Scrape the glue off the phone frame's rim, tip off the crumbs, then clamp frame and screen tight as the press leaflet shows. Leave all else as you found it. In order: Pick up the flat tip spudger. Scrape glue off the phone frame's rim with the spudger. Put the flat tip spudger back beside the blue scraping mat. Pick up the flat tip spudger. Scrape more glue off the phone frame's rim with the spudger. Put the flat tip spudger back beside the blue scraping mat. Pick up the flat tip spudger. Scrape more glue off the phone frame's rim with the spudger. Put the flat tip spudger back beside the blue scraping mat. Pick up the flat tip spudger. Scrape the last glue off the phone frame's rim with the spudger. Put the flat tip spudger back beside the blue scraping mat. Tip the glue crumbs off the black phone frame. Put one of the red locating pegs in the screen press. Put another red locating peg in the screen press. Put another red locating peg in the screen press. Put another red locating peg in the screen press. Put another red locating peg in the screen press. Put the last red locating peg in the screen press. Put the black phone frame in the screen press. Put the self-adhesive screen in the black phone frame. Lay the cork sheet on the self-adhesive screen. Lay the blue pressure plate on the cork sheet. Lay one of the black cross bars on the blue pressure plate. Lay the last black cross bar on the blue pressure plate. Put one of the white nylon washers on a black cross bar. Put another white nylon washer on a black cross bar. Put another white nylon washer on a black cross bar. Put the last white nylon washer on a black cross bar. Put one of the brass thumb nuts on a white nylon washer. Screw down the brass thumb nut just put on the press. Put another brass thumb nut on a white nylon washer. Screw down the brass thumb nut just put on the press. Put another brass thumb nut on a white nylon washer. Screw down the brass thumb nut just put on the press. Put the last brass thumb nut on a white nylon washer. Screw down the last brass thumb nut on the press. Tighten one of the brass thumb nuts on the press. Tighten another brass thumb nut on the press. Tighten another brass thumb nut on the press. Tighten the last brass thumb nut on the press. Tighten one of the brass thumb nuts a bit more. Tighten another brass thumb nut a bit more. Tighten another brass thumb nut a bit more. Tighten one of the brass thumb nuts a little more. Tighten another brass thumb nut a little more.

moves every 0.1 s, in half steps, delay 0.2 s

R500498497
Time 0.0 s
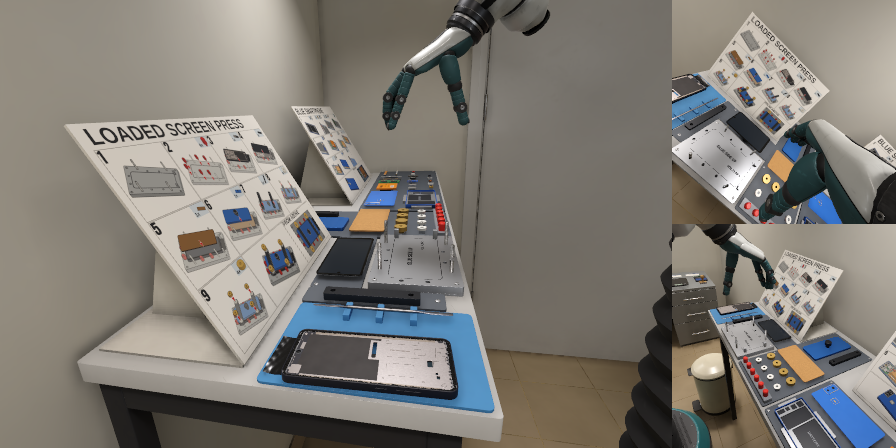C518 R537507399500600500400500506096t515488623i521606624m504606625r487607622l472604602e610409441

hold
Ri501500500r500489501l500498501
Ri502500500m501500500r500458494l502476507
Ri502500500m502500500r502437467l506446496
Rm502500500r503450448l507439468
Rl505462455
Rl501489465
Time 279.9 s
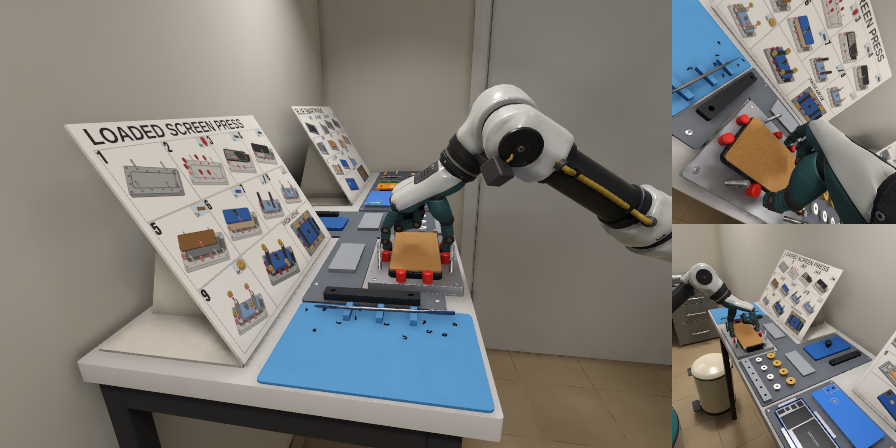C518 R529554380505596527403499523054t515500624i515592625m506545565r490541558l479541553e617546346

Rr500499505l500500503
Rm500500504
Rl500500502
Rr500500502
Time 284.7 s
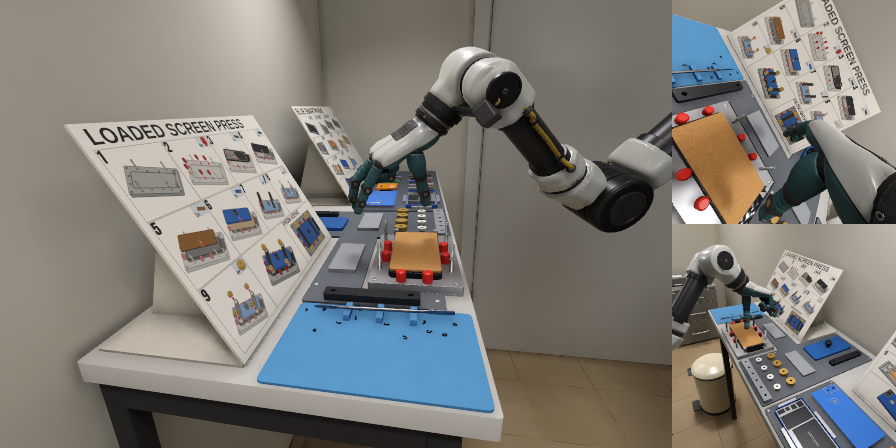C518 R521539393495596527401499486096t515488623i524606624m506607625r490540566l478539560e609541392

B483457534
B484460532
B485462530
B485465528
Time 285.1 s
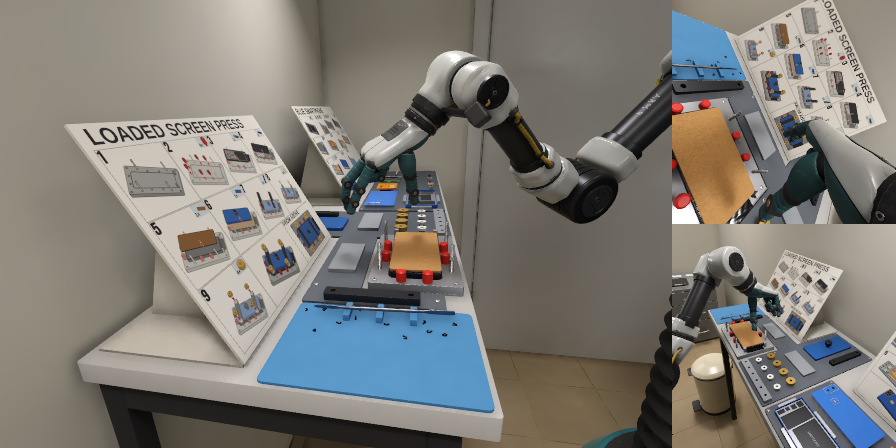C518 R518540396492596526403499475096t515488623i524606624m506607625r490540566l478539560e605541404

B486468526
B488471523
B490475520
B491479517
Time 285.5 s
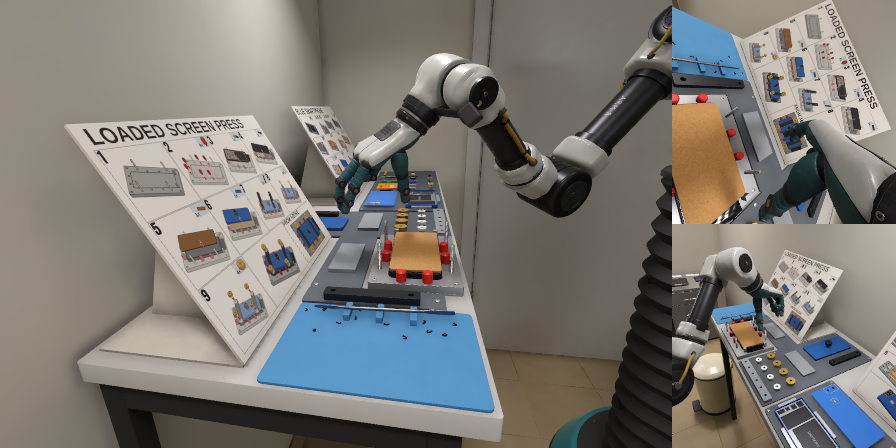C518 R515540398490596525406499467096t515488623i524606624m506607625r490540566l478539560e602541414

B493483514
B495487510
B496492507
B498496503
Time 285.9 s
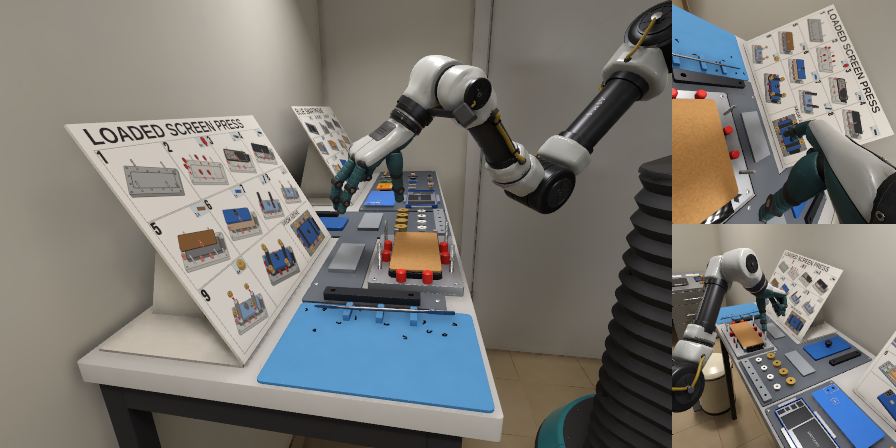C518 R513540399489596525408499462096t515488623i524606624m506607625r490540566l478539560e599541420

hold
hold
hold
hold
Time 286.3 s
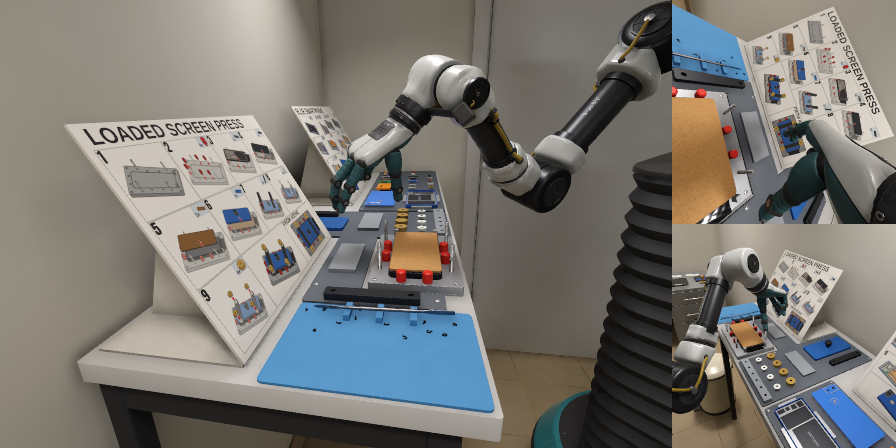C518 R513539400488596525408499461096t515488623i524606624m506607625r490540566l478539560e598541421

R503496503t500501500i500498501m500499500
R499496514497508500500t500503501i500495502m500498500
R499496528492518500500t500508502i500492502m500495500r500500497l501501498
R497496544489526500500t500509501i500495500m500490500r500500499l501500500
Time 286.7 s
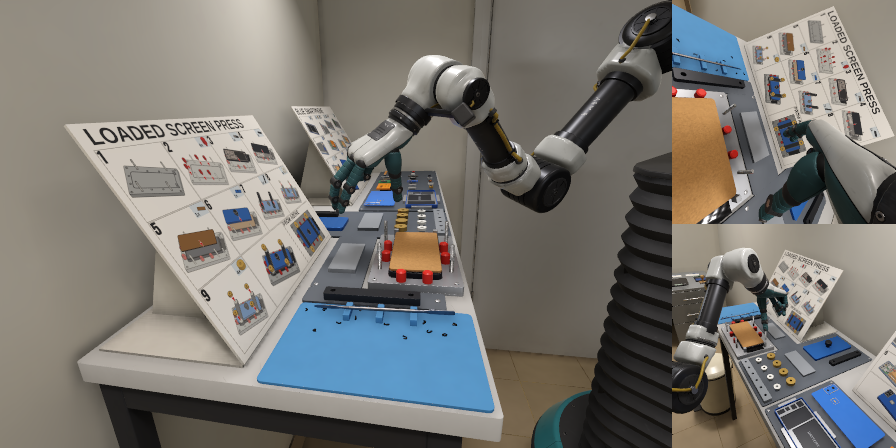C518 R513540400488596525408499461096t515488623i524606624m506606625r490540566l478539560e598541422

R495496554487530498500t500512501i500492500m500490500
R493494558485534498500t500510500i500491499m500488500r500500501
R495496559485536498500t500502500i500499500m500499500
R495496559485536498500t500505500i500498500m500497500r500501498l500500498
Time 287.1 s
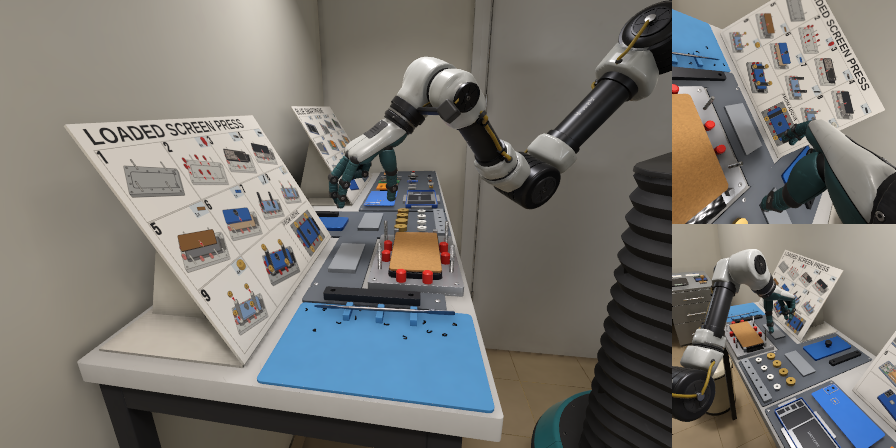C518 R511540408493598519403497477083t515498625i524597626m506597625r490540565l479539559e597540430

R493496561485534498500t500508500i500491500m500490500r500501500l500500501
R489496562485534498500t500510500m500488500r500500501l500500501
R480496561486534499500t500509500i500490500m500488500l500500501
R454500556489528500500t500509500i500489500m500488500
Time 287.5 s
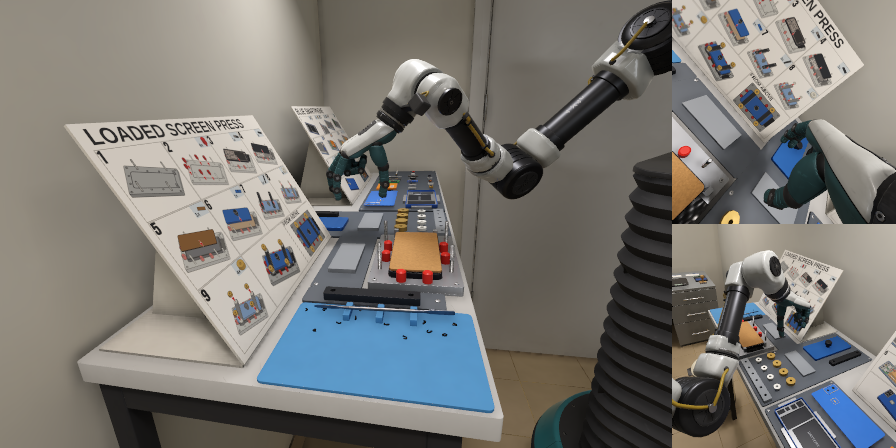C518 R510540420498600509400498503068t515506625i524590626m506590625r490540565l479539558e596537443

R427504551493518498500t500509500i500489500m500495500
R409506537497508500500t500507500i500495500m500495500
R407508529t500503500i500497500m500497500
R427516518t500501499i500498499m500498499
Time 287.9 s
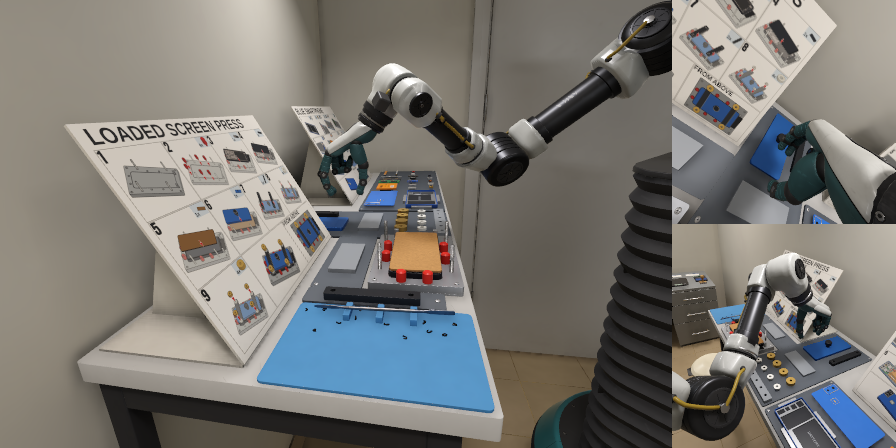C518 R500541432500600500403500522042t515518625i524575626m506575626r490540566l479539560e591531449

R453520511t500506498i500495499m500496499r500500498l500500498
R477514505t500501500i500499500m500499500r500501500l501500500
R490504501r500500501l500500501
Rr500500501l500500501
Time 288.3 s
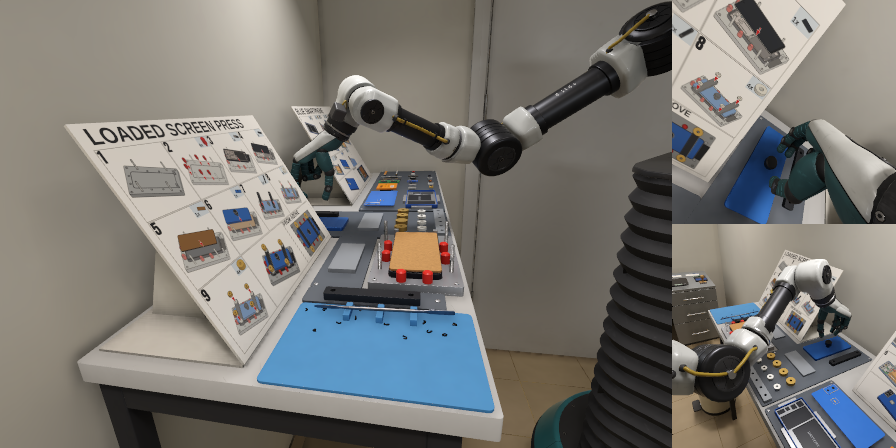C518 R485545437501600500403501524034t515522624i524571625m506572625r490540566l479539559e584524441

Ri500501500
hold
hold
hold
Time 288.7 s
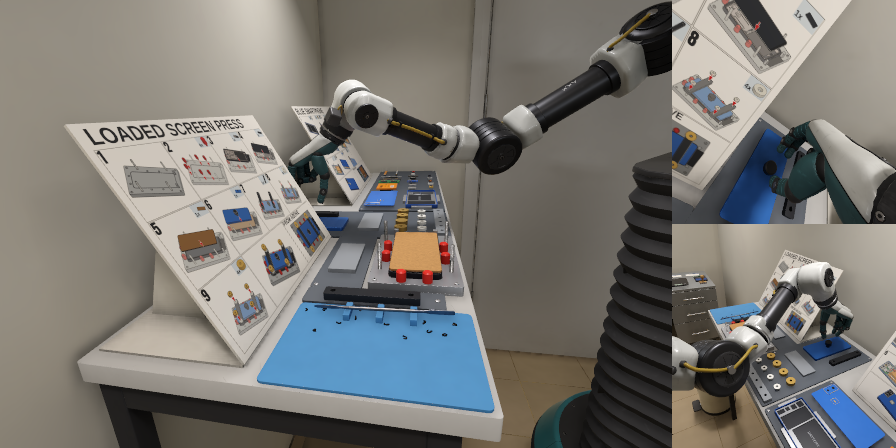C518 R483546437500600500403500523034t515522625i524571625m506571625r490540566l479539560e583523440

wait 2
R503514500
R503532500
R503536500
R501526499
R503516500
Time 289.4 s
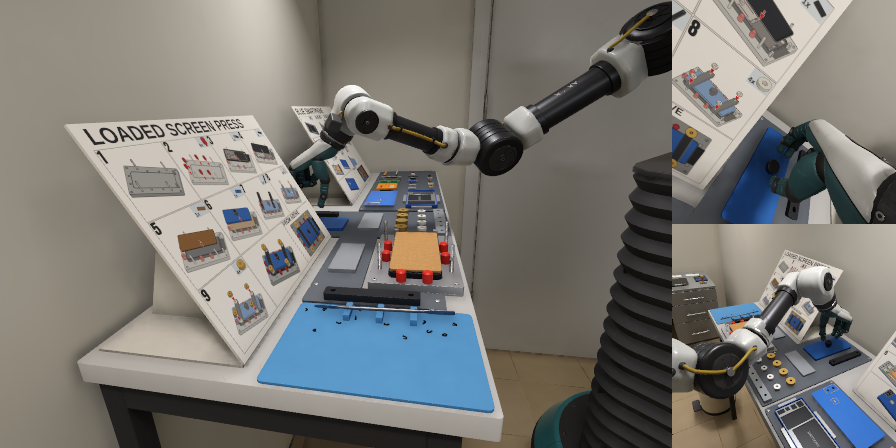C518 R483549437500600500403500523034t515522625i524571625m506571625r490540566l479539560e584524440

R503510500
hold
R503498500
hold
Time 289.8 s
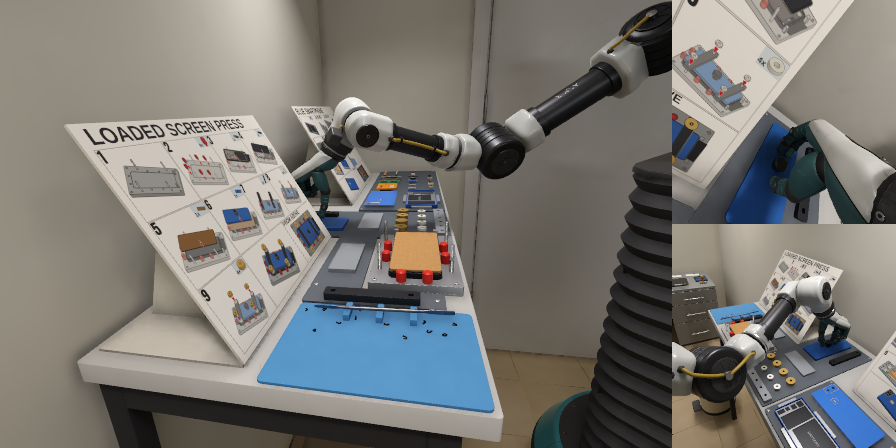C518 R483554437500600500403500523034t515522625i524571625m506571625r490540566l479539560e585525440

Rt500512500i500488500m500488500
hold
Rt500505499i500498499m500498499
Rt501510497i499498499m500497498r500500498l500500498
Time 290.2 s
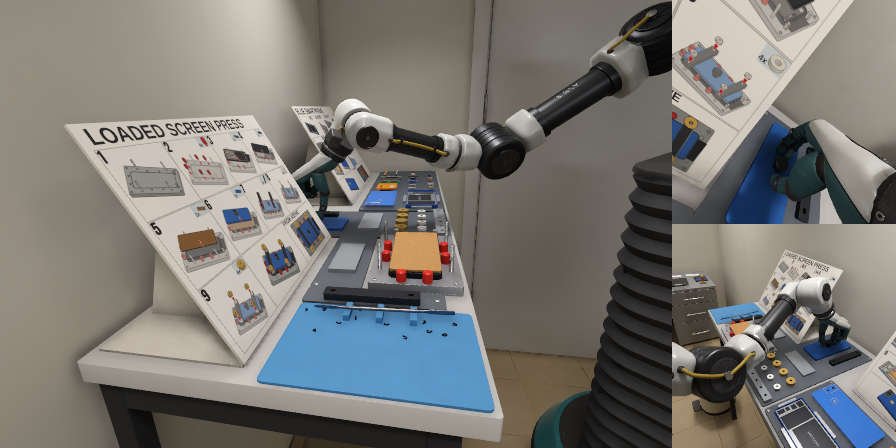C518 R483555437500600500403500523023t515528625i524565626m506565626r490540566l479539560e585526440

Rt502518494i499494498m500493497r500500497l501500497
Rt502521493i499490497m500490496r500500497
Rr500500497l501501497
Ri498490497m499489496r500500497
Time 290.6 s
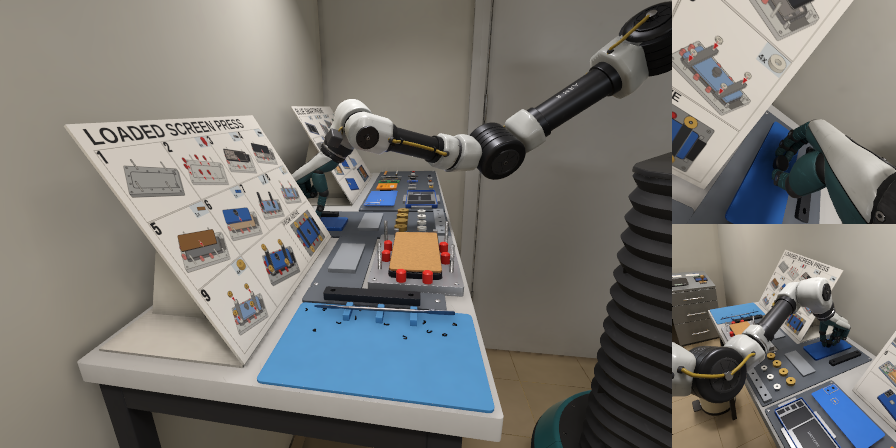C518 R483555437500600500403500523017t515532624i524564625m506564625r490540564l479539557e585526440

Rm499490496r500500497l500500498
Rr500500497l500500498
hold
Rr500501497l500501498
hold
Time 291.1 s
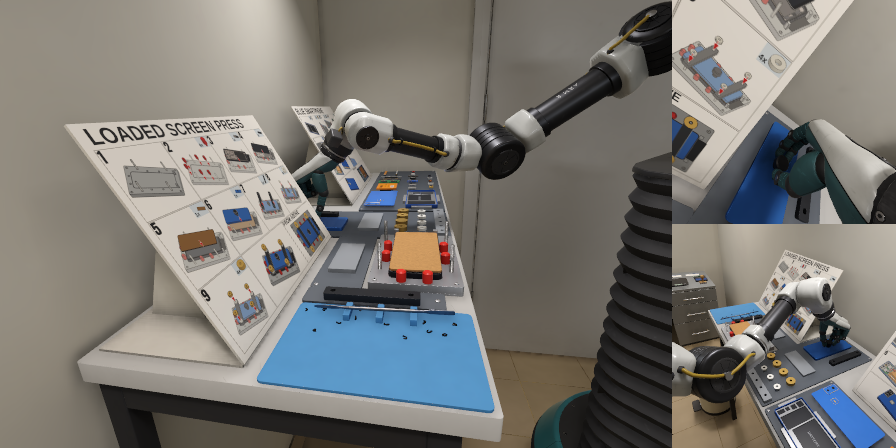C518 R483555437500600500403500523016t515532624i524563625m506563625r490540560l479540554e585526440

R504490499
R513468496t501520493r499501499l500501499
R526446495500498500500
R553440492500486500500
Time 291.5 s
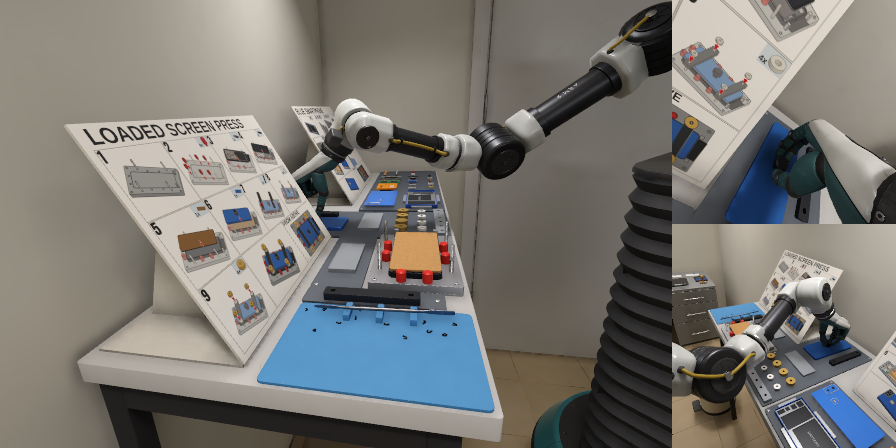C518 R483554437500600500403500523016t515532624i524563625m506563625r490541557l479541552e585526440

R577448489500472500500r500501499l500501499
R585460489500464500500
R584468488499460499500
R573476485499460499500
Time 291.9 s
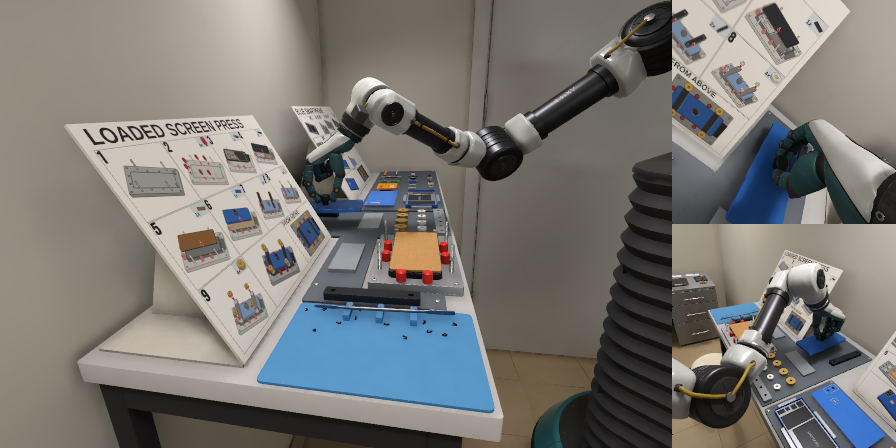C518 R494544435499600500401499511016t515532624i524563625m506563625r490542556l478542551e589528449

R560480480499460499500
R549486477499458499500
R542488475499458499500
R534488475499460499500
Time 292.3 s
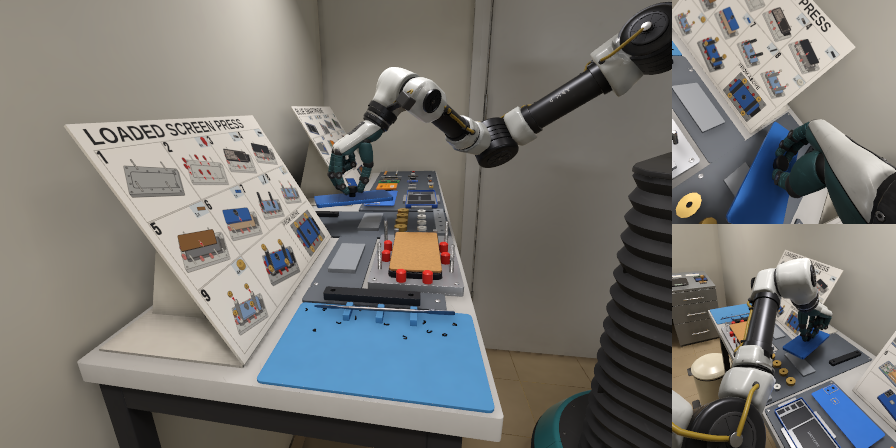C518 R508540432499600500402500482016t515532624i524563625m506563625r490542556l478542551e597525470

R529488473499460499500
R525490471500460500500
R525492469500460500500
R524490464499460501500
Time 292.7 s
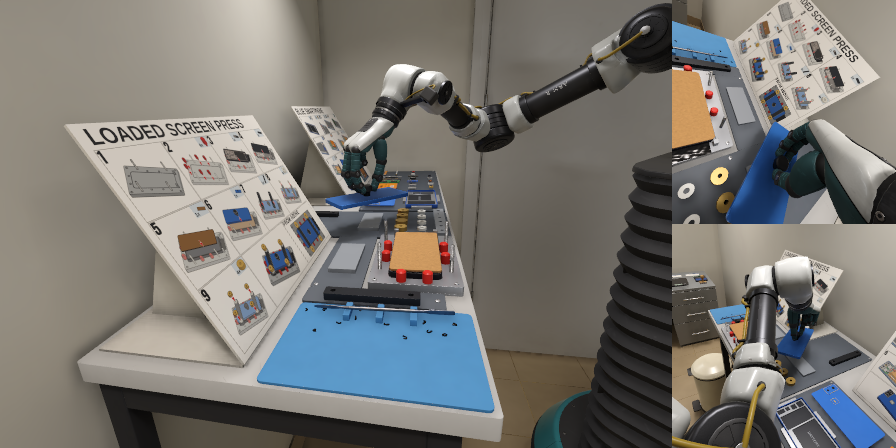C518 R515539427500600500411500454016t515532624i524563625m506563625r490542556l478542551e600517480

R523490457499460501500
R524492446500460500500
R525494433499460499500
R526494422499460499500
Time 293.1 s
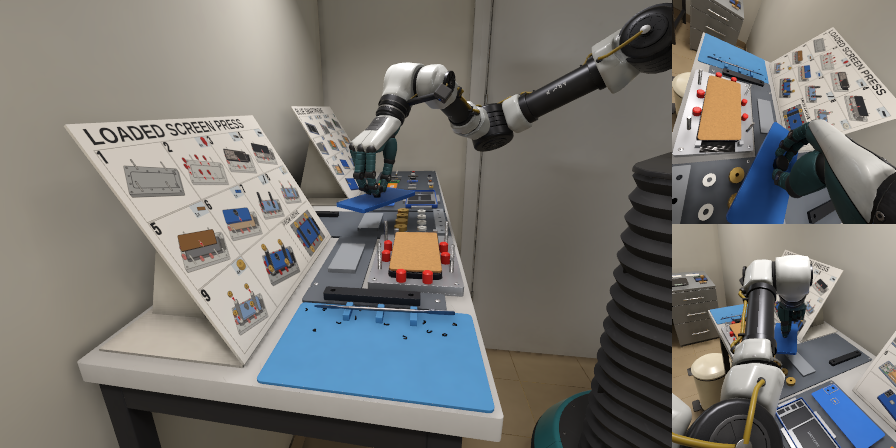C518 R519538419500600500428500430016t515532624i524563625m506563625r490542556l478542551e599516480

R526492411500460500500
R525492406500462500500
R525494406500462500500
R525502409500462500500
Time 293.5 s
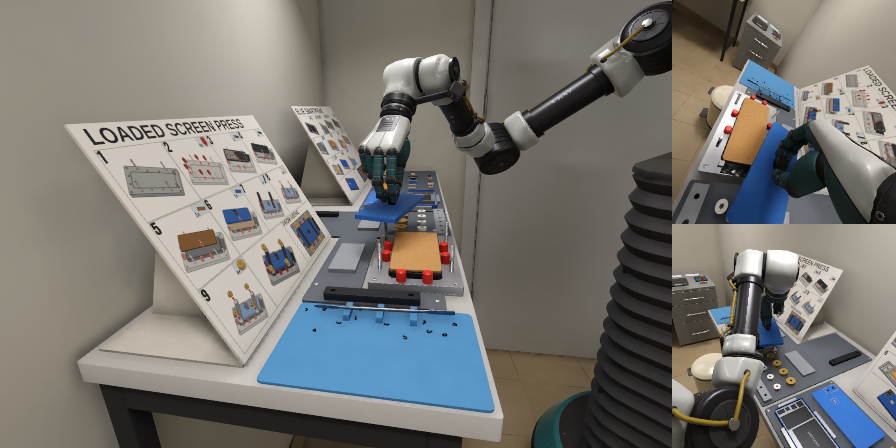C518 R524538402500600500452500413016t515532624i524563625m506563625r490542556l478542551e594527462

R523512416499466501500t501519493i499489496r500501500
R518526440499480501500
R511536465500492500500
R506526486
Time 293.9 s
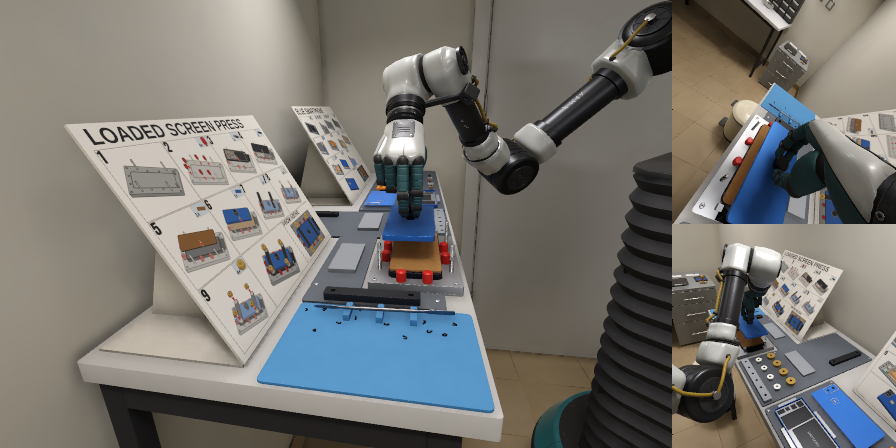C518 R528540384500600499475499403016t514532624i524562625m506563625r490543556l478542551e592534439

R503510494
hold
hold
hold
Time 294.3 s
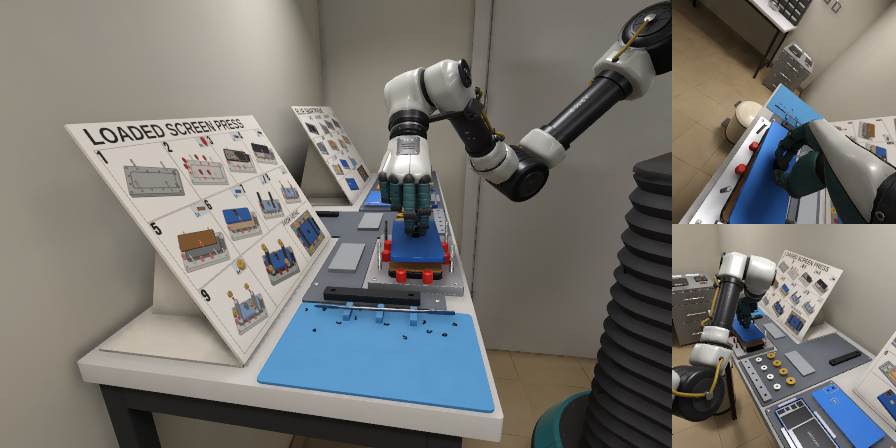C518 R529546381500600500477500403015t514532624i525562625m506563625r490543556l478542551e594537433

hold
R503496500t503519494
hold
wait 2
R503494500500502503500
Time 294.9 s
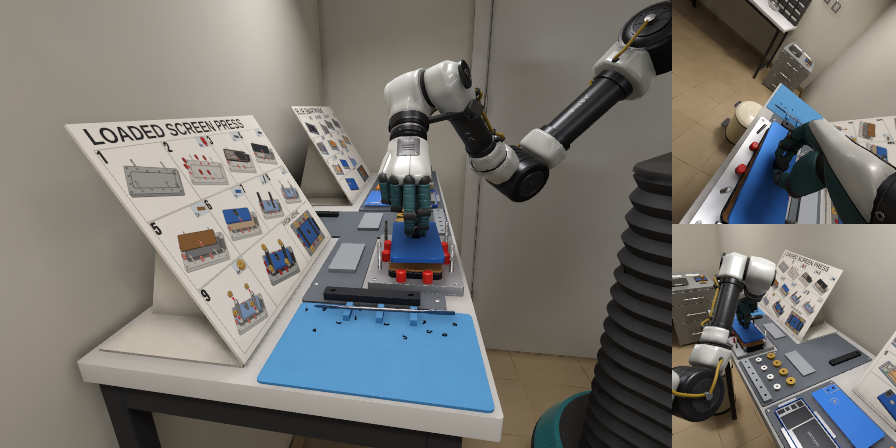C518 R529546381500600500476500403016t514532624i525562625m506563625r490543556l478542551e594537433

R504494502500508506500
R506496503500510506500
R506500503
R504504499
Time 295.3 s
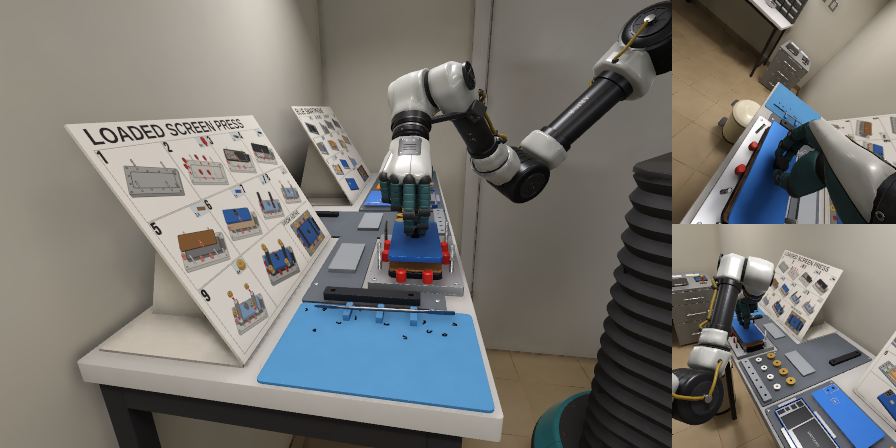C518 R529546381498600499473499404016t515532624i525562625m506563625r490543556l478542551e595538434

R501506499
R501508499
R503506500
R504504499t501510497i499495498m500495498
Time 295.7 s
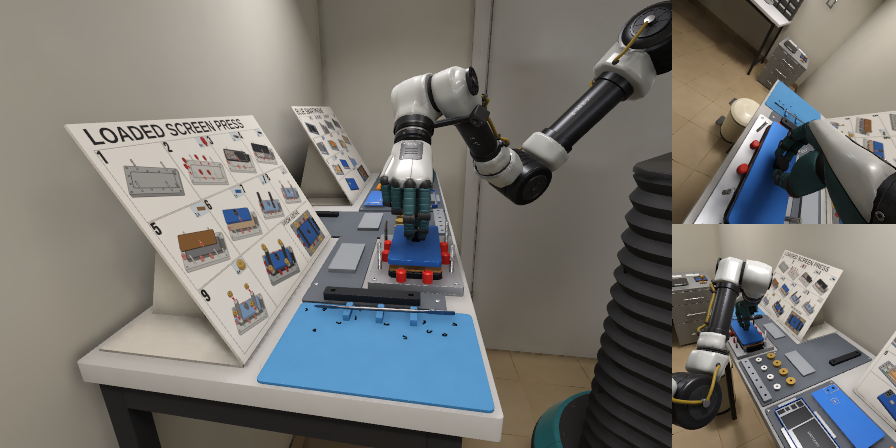C518 R529548381497600499472499404016t515532624i525562625m506563625r490543556l478542551e597539435

Rt500499500i500499500m500499500
R503496500t500498500i500502500m500502500
Rt500496500i500504500m500504500
Rt500492500i500509500m500508500r500499502l500499501
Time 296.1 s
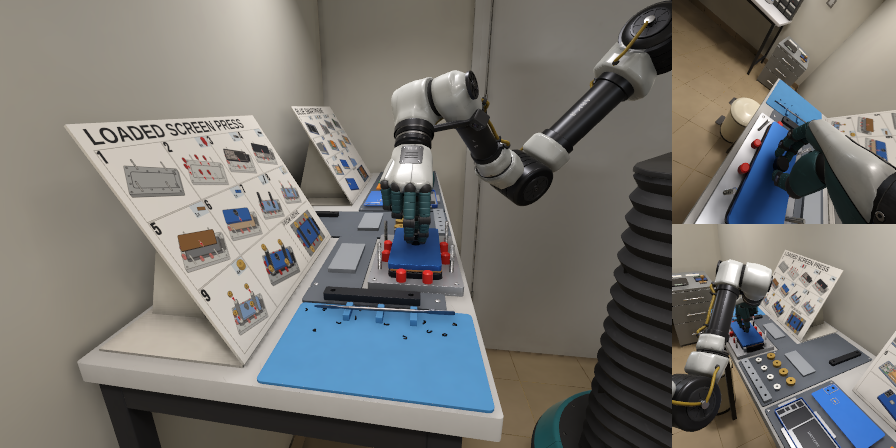C518 R529549381497600499472499404018t514530624i525562625m506564625r490543556l478542551e597540435

Rt501493500i499509501m500508500r500500504l501498505
Ri499505501m500504500r500498506l500499503
Rr500499503l501498505
Rr500500502l500500503
